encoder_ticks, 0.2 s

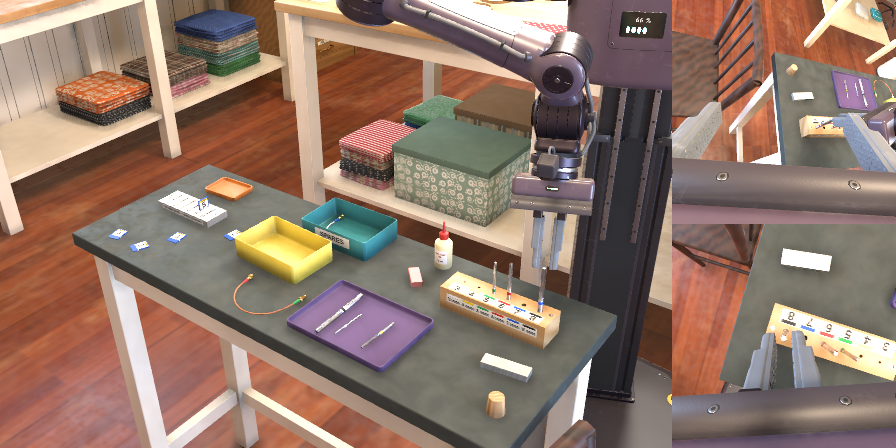R joints 97 43 -114 128 -70 -28 -6, 414 -145 127, 36 -1 -93, -4 -100 0, 13. L joints 21 50 -12 134 -70 -17 -71, 454 88 279, 49 -64 -59, -53 -76 39, 110. Torso joints 765. Base. Camera 1397 -159 766, -82 -25 -51, -26 96 -5
3157,2535,754,3505,1256,1728,1985,13,2285,2614,1914,3571,1256,1858,1245,110,765,0,0,2048

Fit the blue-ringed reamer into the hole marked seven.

3133,2534,741,3485,1284,1703,1958,13,2285,2614,1913,3570,1256,1858,1244,110,765,0,0,2048
